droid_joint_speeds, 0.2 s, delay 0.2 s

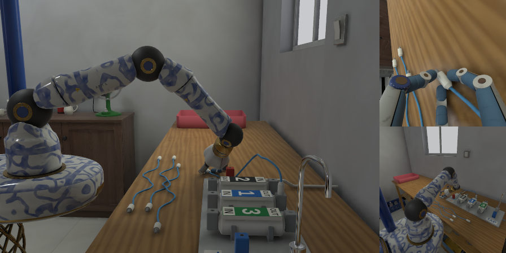R joints -9 63 8 74 49 62 50, 536 313 17, -28 71 -65, 23 -60 -76, 21, tips 0 -19 147, 16 7 146, -17 7 146. Torso joints 513. Base. Camera 548 -875 384, -7 98 -17, 100 7 -1

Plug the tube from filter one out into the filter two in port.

[0.00, -0.01, 0.00, 0.01, 0.00, 0.00, -0.01, 1.00, 0.000, 0.000, 0.000, -0.082, -0.050, -0.048, 0.083, -0.052, -0.048, 0.000, 0.000, 0.000, 0.00]
